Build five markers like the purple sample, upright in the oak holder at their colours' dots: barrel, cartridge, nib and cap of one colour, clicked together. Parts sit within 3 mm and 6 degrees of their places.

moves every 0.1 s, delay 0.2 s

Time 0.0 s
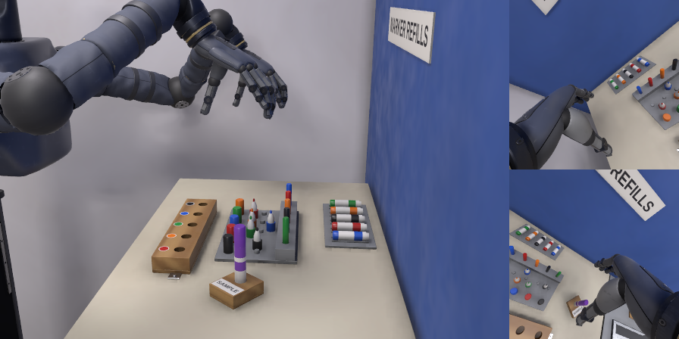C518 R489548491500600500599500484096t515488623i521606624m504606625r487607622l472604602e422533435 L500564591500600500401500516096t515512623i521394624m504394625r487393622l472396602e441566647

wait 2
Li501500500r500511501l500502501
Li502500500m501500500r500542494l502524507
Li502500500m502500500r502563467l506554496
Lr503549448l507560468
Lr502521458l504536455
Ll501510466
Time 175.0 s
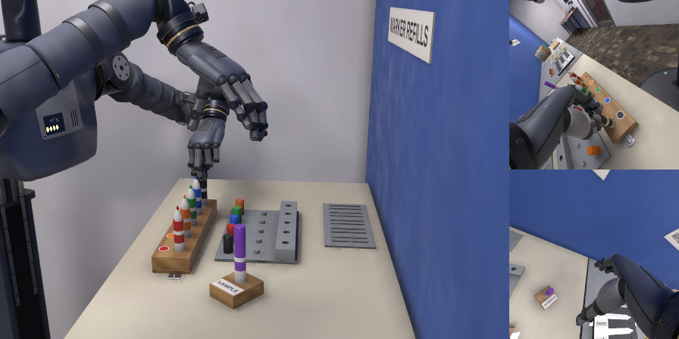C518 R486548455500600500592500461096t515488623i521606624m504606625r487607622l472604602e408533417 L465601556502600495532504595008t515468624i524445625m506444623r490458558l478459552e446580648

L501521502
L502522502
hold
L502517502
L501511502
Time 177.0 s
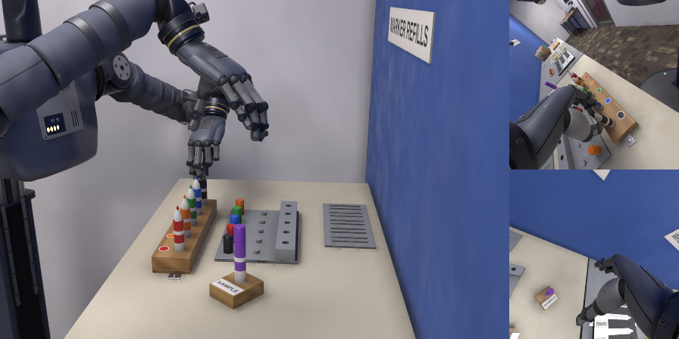C518 R487548455500600500592500461096t515488623i521606624m504606625r487607622l472604602e408533417 L465598556502600495532504595021t515472624i524435625m506436625r490461563l478460557e447579648

L503480494500502500500
L506486488500505500500t500503500i500496500m500496500r500499501l501501501
L512494476501509500500r500499501
L517500465501512501500t500503500
L521506457501514500500
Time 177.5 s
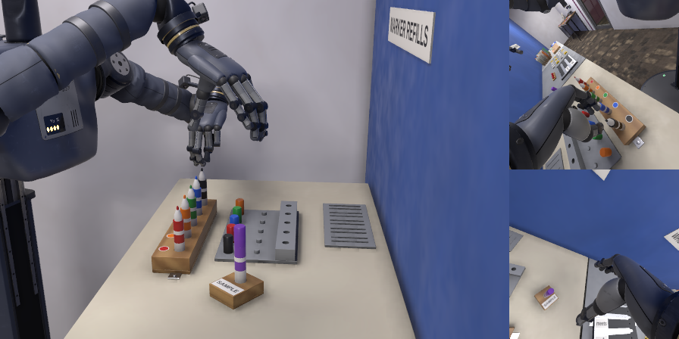C518 R486548455500600500592500461096t515488623i521606624m504606625r487607622l472604602e408533417 L468590551501600496539503592026t515474624i524432625m506432625r490460566l479461560e457580638

L523512454501515500500
L522518455502516500500
L520522458501515499500
L517527465501514499500
L513529473501512500500
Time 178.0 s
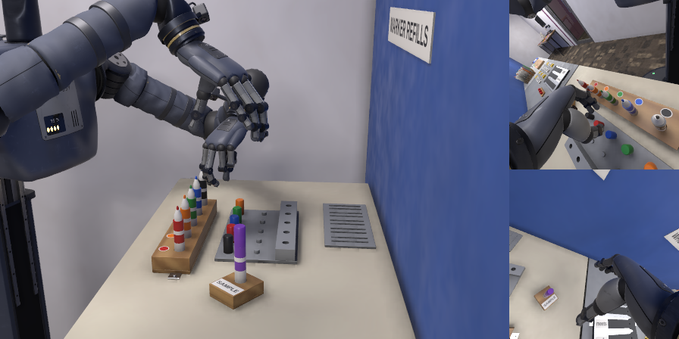C518 R487548455500600500592500461096t515488623i521606624m504606625r487607622l472604602e408533417 L480597527500600499563501577029t515475624i524432625m506431625r490460566l479461560e472586608

L509528483500510500500
L505524491500508499500
L502517496
L500510499
L500505500
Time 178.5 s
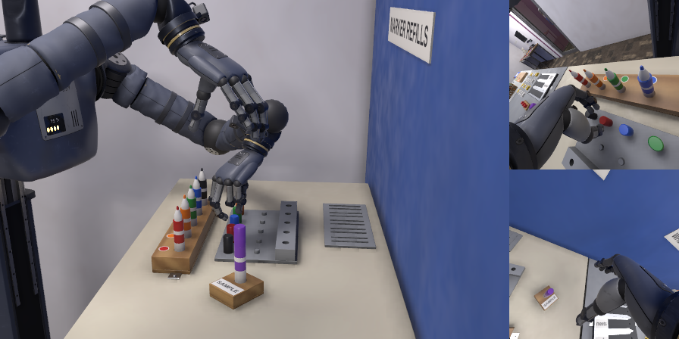C518 R487548455500600500592500461096t515488623i521606624m504606625r487607622l472604602e408533417 L484611519500600500576500566029t515475624i524432625m506431625r490460566l479461560e473589598

L500502500500500500500
L500500500
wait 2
L500503500
L500508500
L499513500
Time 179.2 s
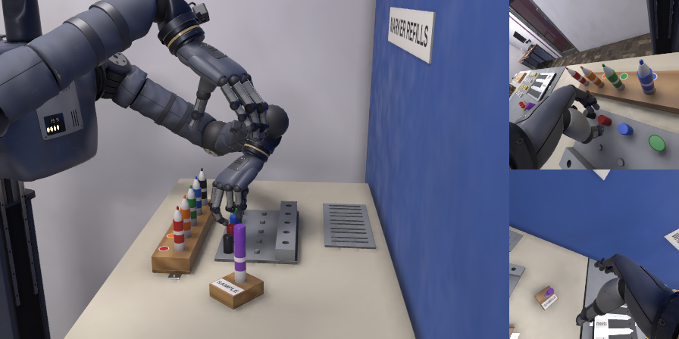C518 R487548455500600500592500461096t515488623i521606624m504606625r487607622l472604602e408533417 L484612518500600500575500566029t515475624i524432625m506431625r490460566l479461560e472589598

L499514500t500495500i500502500m500504500
L500511500i500503500
L500507500t500495500m500505500
Lt500496500i500503500m500505500
Lt500496500i500503500m500505500
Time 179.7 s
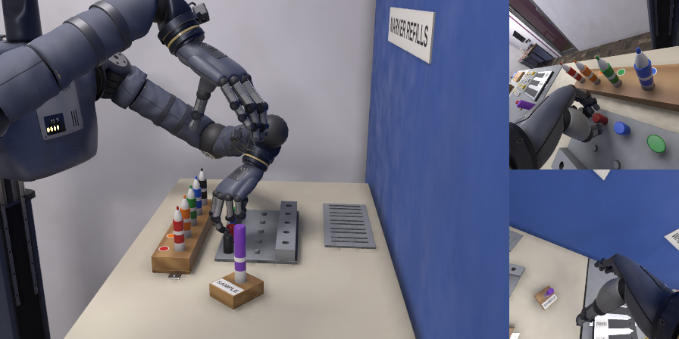C518 R487548455500600500592500461096t515488623i521606624m504606625r487607622l472604602e408533417 L484618518500600500575500566022t515471624i524434625m506435625r490460566l479461560e471591598

Lt500496500i500503500m500505500
Lt500501500i500503501m500499500
Li500503501m500499500
Li500504500
L500499500i500507500
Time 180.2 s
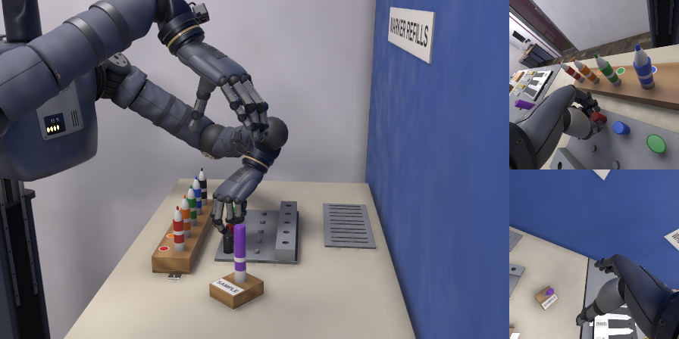C518 R487548455500600500592500461096t515488623i521606624m504606625r487607622l472604602e408533417 L484618518500600500575500566017t515470625i524438626m506438626r490460566l479461560e471591598

L500495500t500496499i500502499m500502499
L499488500t501492498i499502499m500503499r500500498l500500498
L495481496i499501499r500500497
L490474490t501494499i499503499r500500497l500500497
L482467482t501494499m500503499r500500497
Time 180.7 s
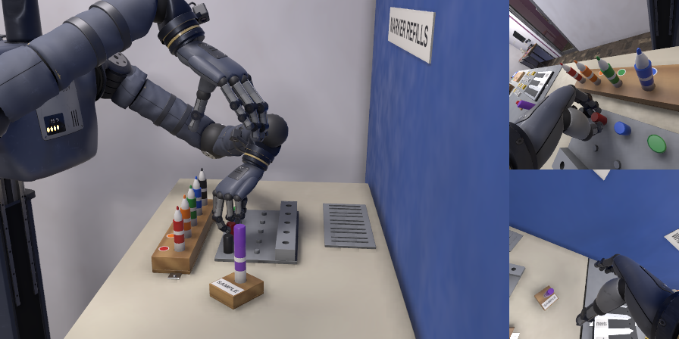C518 R487548455500600500592500461096t515488623i521606624m504606625r487607622l472604602e408533417 L484615518500600500575500566014t515469624i524440626m506439625r490460565l479461559e472590597

L476464476i499505499r500500497l501499498
L472463473l501499498
L471464472r500499498l500499498
L472468473t501493498i500504498
L474473475
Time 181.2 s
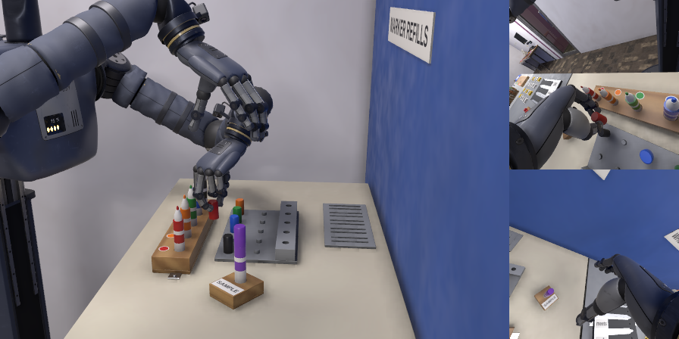C518 R487548455500600500592500461096t515488623i521606624m504606625r487607622l472604602e408533417 L472597507500600500575500566014t515469625i524440626m506439625r490460561l479460555e476585585

L478480479r500499499l500500499
L482487483
L488495489
L493500494
L498502498499500500500
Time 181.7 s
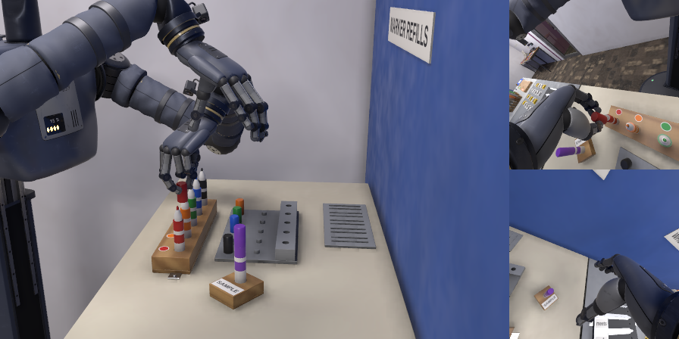C518 R486548455500600500592500461096t515488623i521606624m504606625r487607622l472604602e408533417 L460585495500600500576500566014t515469624i524440625m506439625r490458559l478460553e477581573

hold
L500500500
hold
L500500500
L500503501498500500500
L501506502497500500500
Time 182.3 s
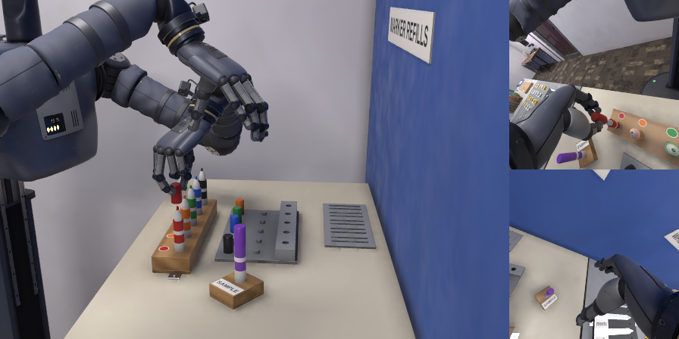C518 R487548455500600500592500461096t515488623i521606624m504606625r487607622l472604602e408533417 L459586494500600500576500566014t515469624i524440625m506439625r490458559l478460553e476581572

L501508502
L500510501499500500500
L500515500
L500517499t501495499i499503499
L500513500t500498500i500501500m500501500
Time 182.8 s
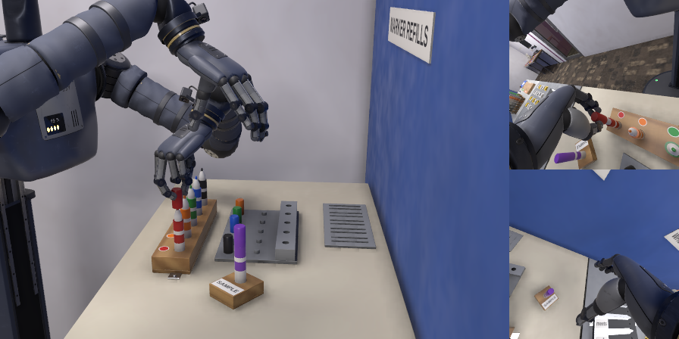C518 R487548455500600500592500461096t515488623i521606624m504606625r487607622l472604602e408533417 L459590495500600496576502566014t515469624i524440625m506439625r490458559l478460553e475585576

L500508500t500501500i500499500m500499500
L500504500t500502500i500498500m500498500
Lt500503500i500497500m500496500
Lt500504500i500496500m500495500
Lt500504500i500493500m500494500r500500502l500501502
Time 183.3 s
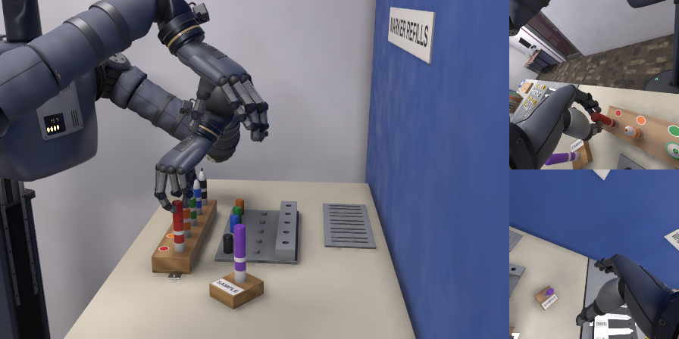C518 R487548455500600500592500461096t515488623i521606624m504606625r487607622l472604602e408533417 L459595495500600496576502566018t515471625i524439625m506438625r490458559l478460553e474587577

Lr500500503l501502503
Lr500500504l501502503
L500499500l501501502
L500495500i499500500r500500502l500500502
L500491500r500500502
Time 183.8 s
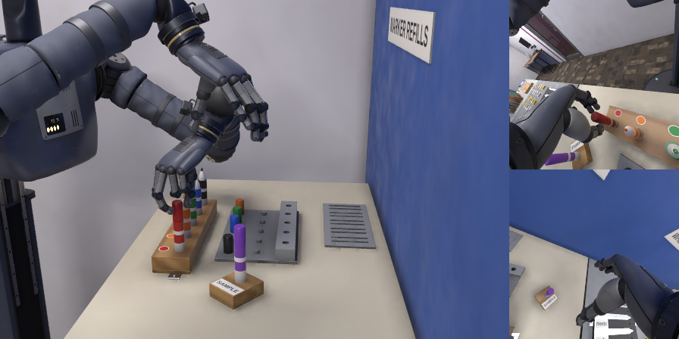C518 R487548455500600500592500461096t515488623i521606624m504606625r487607622l472604602e408533417 L459595495500600496576502566029t514475625i524431625m507431625r490459563l479462557e474587577

L499488500
L497488499r500501501l500499501
L495490497r500501501
L493493495l500500501
L492496494
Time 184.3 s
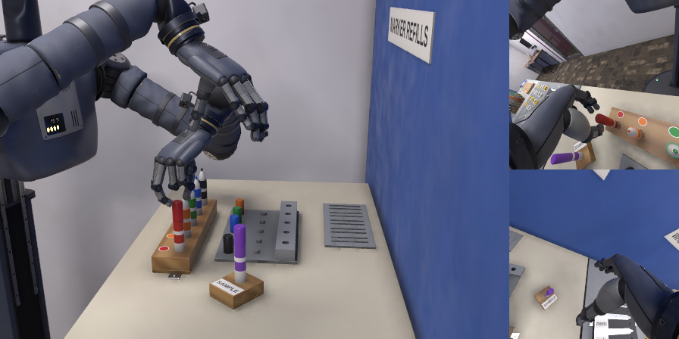C518 R487548455500600500592500461096t515488623i521606624m504606625r487607622l472604602e408533417 L459590494500600496575502566029t514475625i523431625m507431625r490459565l479461559e475585574

L492499494r500500501e502496496
L494502495e503495500
L496504497e503496503
L498507499e501500504
L500509500
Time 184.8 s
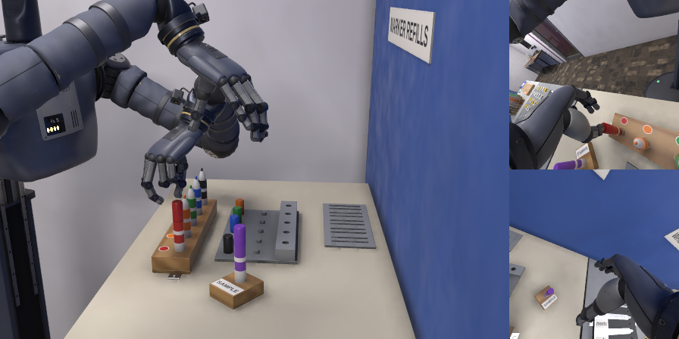C518 R486548455500600500592500461096t515488623i521606624m504606625r487607622l472604602e408533417 L455589491500600497576502565029t514475625i523431625m507431625r490460566l478461559e476583573

L500511501
L501515500
L502518500
L502520500t500504501
L502521500t499506502
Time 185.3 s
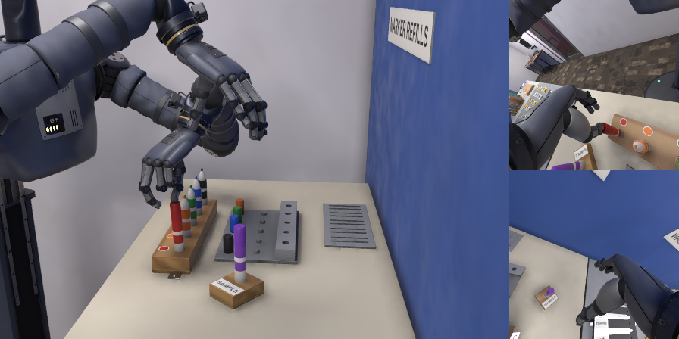C518 R486548456500600500592500461096t515488623i521606624m504606625r487607622l472604602e408533417 L454591491501600496575502566025t516471623i523431625m507431625r490460566l478461559e476583574

Lt499509503
L502516499t499510503
L502510498t499512504
L502504499t499512504
L502498500t499512503
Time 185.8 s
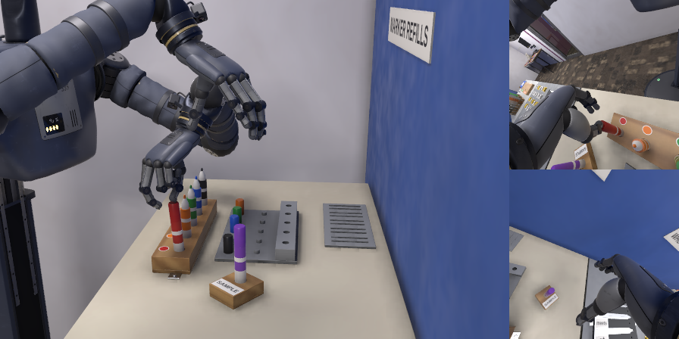C518 R486548456500600500592500461096t515488623i521606624m504606625r487607622l472604602e408534417 L454591491502600497575501566024t516470622i523431625m507431625r490460566l478461559e476583573

L501493501
L501489501t500503500
L500491500t500495499
L499497500t500493499
Lt500494499
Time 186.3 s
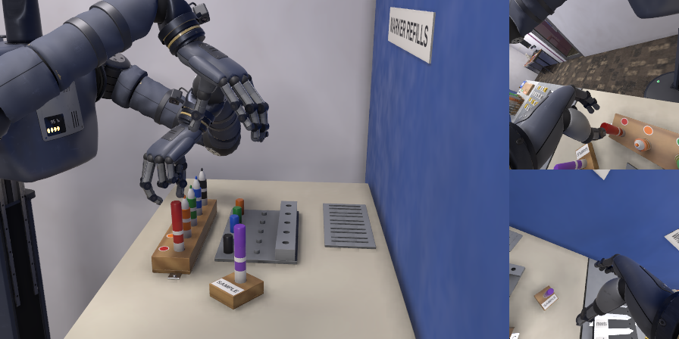C518 R487548455500600500592500461096t515488623i521606624m504606625r487607622l472604602e408533417 L455588491500600497575502566036t515482626i523431625m507431625r490460566l478461559e477581573

hold
hold
hold
hold
L502497503
L504495509
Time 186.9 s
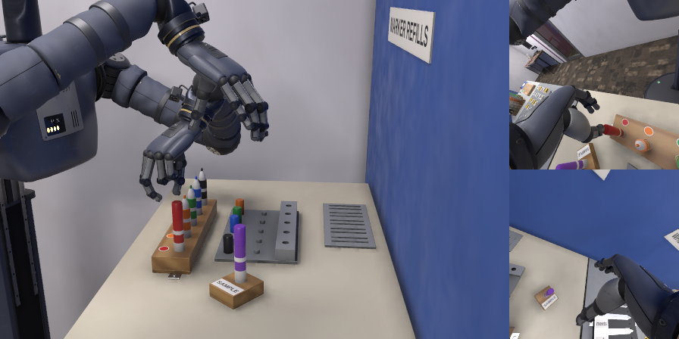C518 R486548455500600500592500461096t515488623i521606624m504606625r487607622l472604602e408533417 L455587491500600496576502566029t515476625i523431625m507431625r490460566l478461559e477581573

L509496519
L514498529
L519501539
L522504544501500500500
L523507546
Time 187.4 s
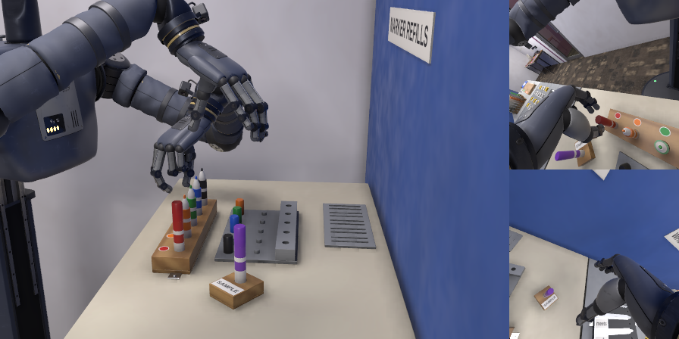C518 R486548455500600500592500461096t515488623i521606624m504606625r487607622l472604602e408533417 L461586503500600496575503566029t515476625i523431625m507431625r490460566l478461559e478581584

L522509546
L522510546502501500500
L522512546
L522514545e490494544
L522516545e489488546
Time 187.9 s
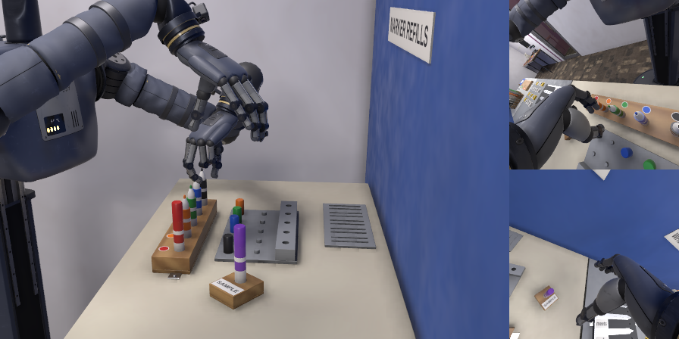C518 R487548455500600500592500461096t515488623i521606624m504606625r487607622l472604602e408533417 L473591528500600498576501565029t515476625i523431625m507431625r490460566l478461559e475582607

L521519544501500500500e487490541
L520522541
L518523535501500500500
L514524529
L510524520501500500500
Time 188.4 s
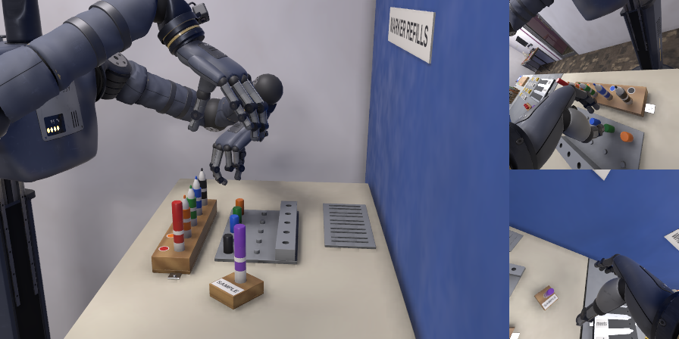C518 R487548455500600500592500461096t515488623i521606624m504606625r487607622l472604602e408533417 L484602551500600499576501565029t515476625i523431625m507431625r490460566l478461559e467579627

L506521512
L503516506
L501510502
hold
L500501500
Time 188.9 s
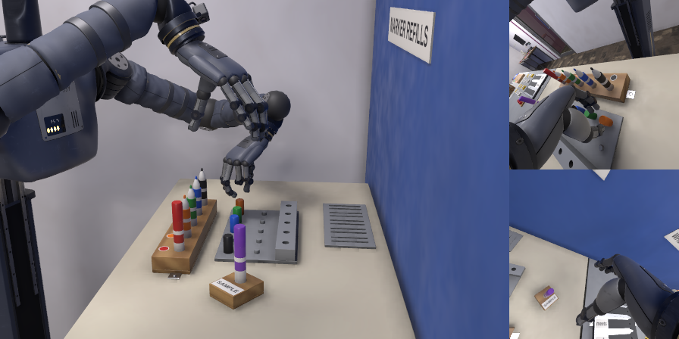C518 R487548455500600500592500461096t515488623i521606624m504606625r487607622l472604602e408533417 L488612557500600500576500565029t515476625i523431625m507431625r490460566l478461559e464580632

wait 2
L500504500
L499508500
L499512499501499500500
L500514500t500495500i500504500m500504500
L500512500t500494500i500505500m500505500
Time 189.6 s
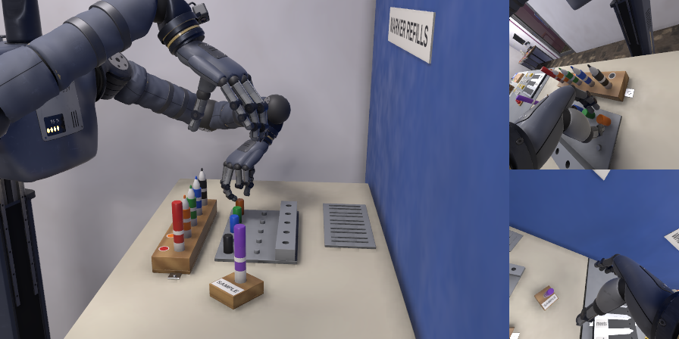C518 R487548455500600500592500461096t515488623i521606624m504606625r487607622l472604602e408533417 L487614557500600500576500565029t515476625i523431625m507431625r490460566l478461559e463581632

L499507500t500494500i500505500m500505500
L499503500t500495500i500505500m500505500
Lt500495500i500505500m500505500
L500500500t500499500i500505500m500505500
Lt500497499i500501500m500501500
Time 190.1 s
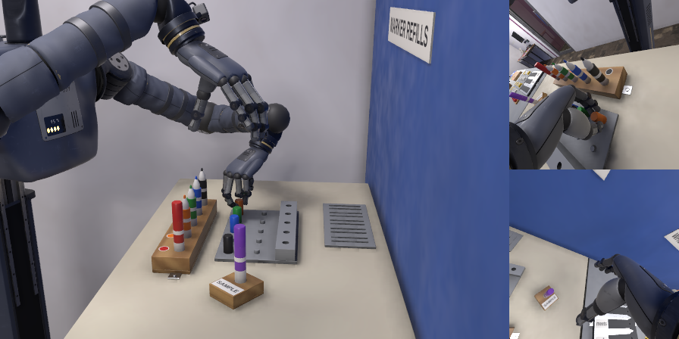C518 R487548455500600500592500461096t515488623i521606624m504606625r487607622l472604602e408533417 L487619557500600500575500566016t515469625i523438626m507438626r490460566l478461559e462582632

Lt501491497i500502498m500502498r500500498l501499499
Lt501488496i499503498m499503497r500500497l501499497
L500499500t501490497m499504498
L500495500i499505499m500505498r500500497l501500497
L499489499r500500497
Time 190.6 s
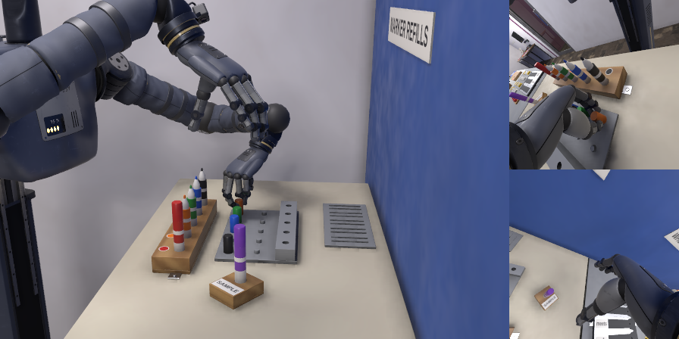C518 R487548455500600500592500461096t515488623i521606624m504606625r487607622l472604602e408533417 L487619557500600501575500566013t515467624i524439625m506438625r490460564l479461557e462582632

L498479496l500500498
L495470492r499500497l500500498
L490465482
L485464473r500499497l500499498
L481467466
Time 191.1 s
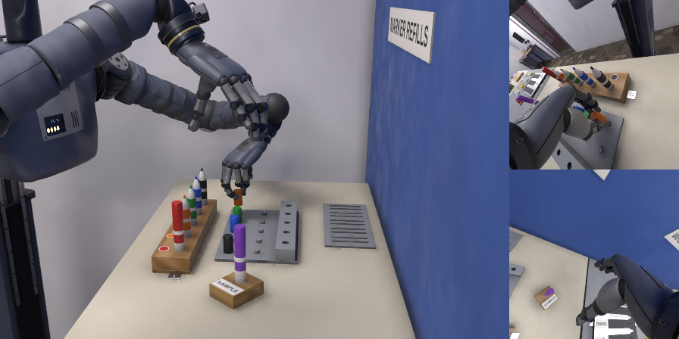C518 R487548455500600500592500461096t515488623i521606624m504606625r487607622l472604602e408533417 L486608555500600501575500566013t515467624i524439625m507438625r490460560l479460554e466580629

L479471463
L477475461t500492498r500499498l500499499
L477478460
L477481459
L476484458r499499499l500499499
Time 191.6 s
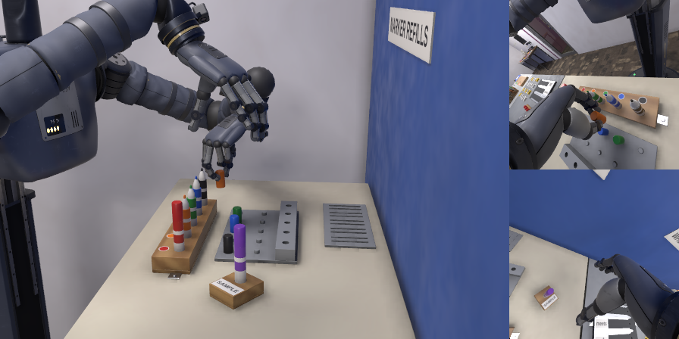C518 R487548455500600500592500461096t515488623i521606624m504606625r487607622l472604602e408533417 L475592536500600501575499566014t515467624i524439625m507438625r490458557l478459552e475579612

L478487461
L481491466
L484496473
L487499479
L492502486
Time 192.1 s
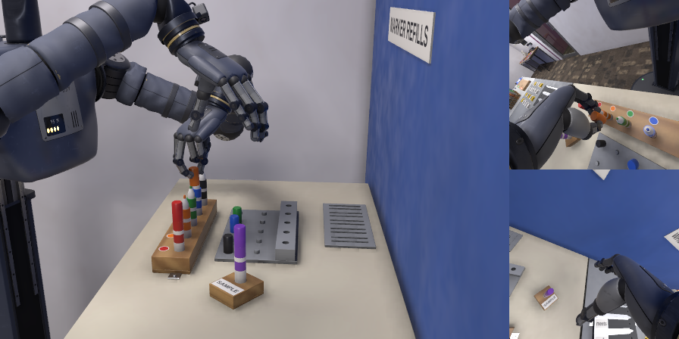C518 R487548455500600500592500461096t515488623i521606624m504606625r487607622l472604602e408533417 L463585515500600501575499566014t515468624i524439625m507438625r490457556l478458551e479578593

L496504493
L499503498
hold
hold
hold
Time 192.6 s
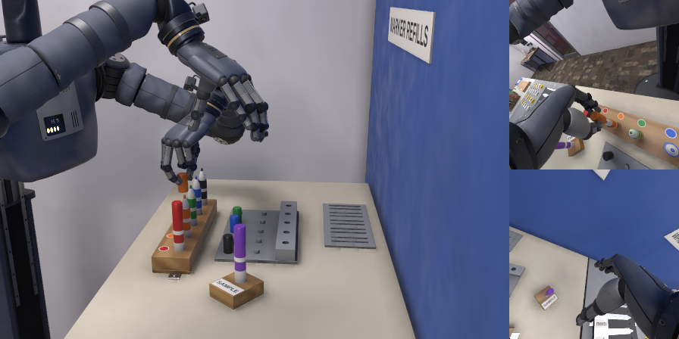C518 R487548455500600500592500461096t515488623i521606624m504606625r487607622l472604602e408533417 L460586510500600501575500566014t515468624i524439625m507438625r490457556l478458551e479579590

L501503501500500502500
L503506501500500503500
L502509501
L501511500500500501500
L500514500
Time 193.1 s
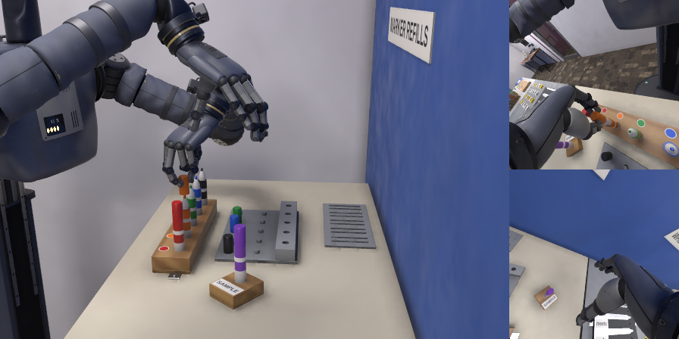C518 R487548455500600500592500461096t515488623i521606624m504606625r487607622l472604602e408533417 L461588510497600501575502566014t515468624i524439625m507438625r490457556l478458551e478580591

L500516500t501493498i499504499m500503499
L500513500t500498500i500501500m500501500
L500509500t500501500i500499500m500499500
Lt500502500i500498500m500498500
Lt500503500i500496500m500497500
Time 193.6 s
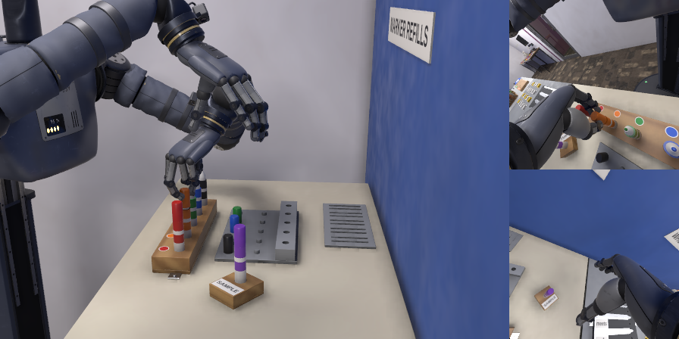C518 R487548455500600500592500461096t515488623i521606624m504606625r487607622l472604602e408533417 L461595510497600501575502566016t515469625i524439626m507438625r490457556l478458551e477584592

Lt500504500i500496500m500496500
Lt500505500i500494500m500495500r500500503l500502503
Li500496500r500501504l501503505
Lr500502507l500501503
Lr500500504l501501505
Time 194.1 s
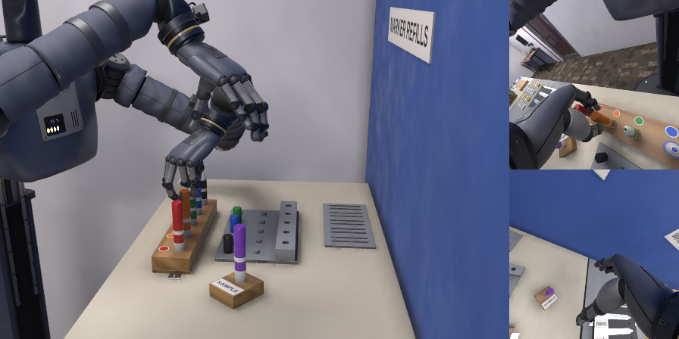C518 R487548455500600500592500461096t515488623i521606624m504606625r487607622l472604602e408533417 L461596510497600501575502566028t514474625i524432626m507432625r490458558l478460553e476584592

L499495500r500500503
L499490500r500500502l501501504
L499488500r500500502
L498488499r500500502
L495490497
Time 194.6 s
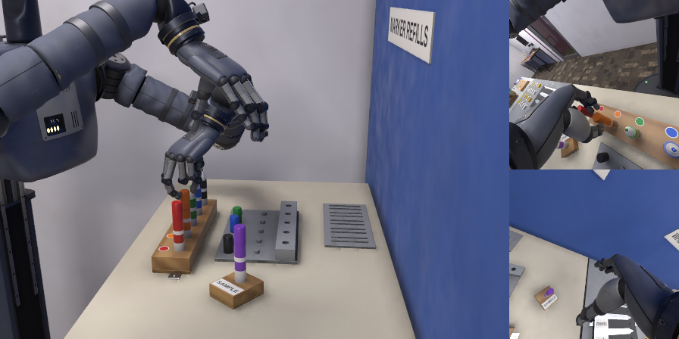C518 R487548455500600500592500461096t515488623i521606624m504606625r487607622l472604602e408533417 L461592510497600501575502566029t514475625i524431626m507431625r490459564l479461559e477582591

L493493494r500501501
L491496493
L491499493
L494502495
L496505497
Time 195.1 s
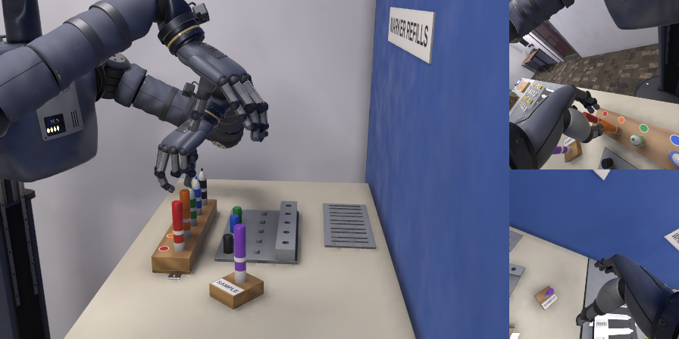C518 R487548455500600500592500461096t515488623i521606624m504606625r487607622l472604602e408533417 L457589507497600501575502566029t514475625i524431626m507431625r490460566l479461560e478581588

L498507499
L499509500
L500512500t500501500
L501515500
L502518500t499504501
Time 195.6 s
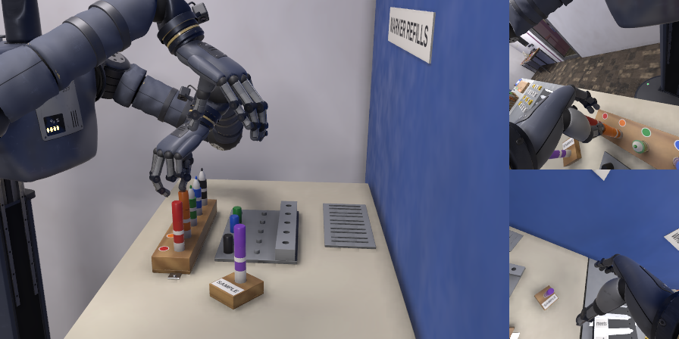C518 R486548455500600500592500461096t515488623i521606624m504606625r487607622l472604602e408533417 L456591506497600500575502566026t516472624i524431626m507431625r490460566l479461560e477582587

L502520500t498506502
L502521500t498508503
Lt497511504
L502516500t497513504
L501510500t496515504
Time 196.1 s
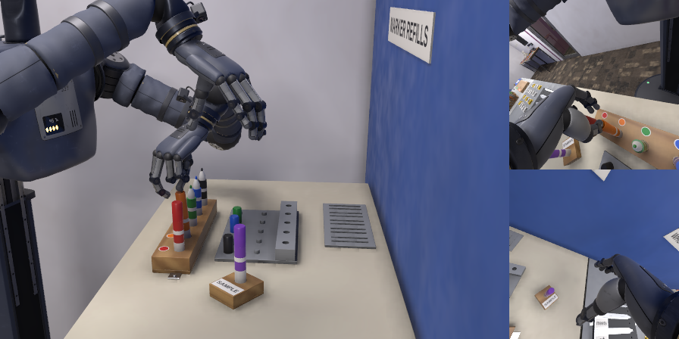C518 R486548456500600500592500461096t515488623i521606624m504606625r487607622l472604602e408534417 L456592507499600501575501566021t517468622i524431626m507431625r490460566l479461560e477582587

L501504500t496516504
L502498500t496515503
L502494500
L501490501t499504500
L500491501t501494499
